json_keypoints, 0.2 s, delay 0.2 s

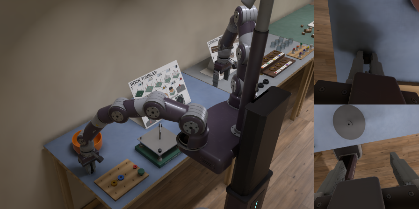R 283 -342 307, -1 0 -100, 0 -100 0, 94. L 498 431 15, 0 0 -100, -8 -100 0, 17. Base. Camera -534 1012 1219, 57 -59 -57, -72 -70 0
{"right": {"points": [283.6, -342.9, 426.7, 282.6, -285.5, 306.9, 282.6, -399.5, 306.5]}, "left": {"points": [498.0, 431.2, 134.8, 496.2, 412.4, 14.8, 499.0, 449.1, 14.7]}, "base": [0.0, 0.0, 0.000]}

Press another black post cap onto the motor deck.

{"right": {"points": [283.5, -343.1, 426.7, 282.5, -285.5, 306.9, 282.6, -399.5, 306.4]}, "left": {"points": [488.4, 421.2, 167.0, 487.1, 407.1, 47.0, 489.2, 434.7, 47.0]}}
